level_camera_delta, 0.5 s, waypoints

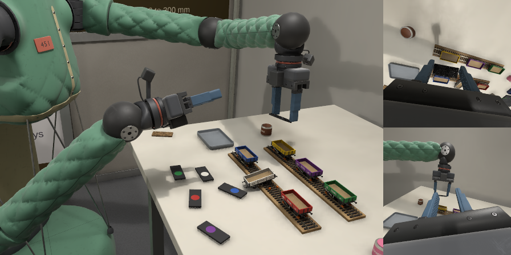R 49 275 788, 91 -15 39, 29 -46 -84, 40. L 246 351 879, 1 99 -11, 43 -11 -90, 61. Camera 471, 0 41 91, 100 -1 0

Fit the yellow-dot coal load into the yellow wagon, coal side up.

R500497500557484517500 L521531498528507463496
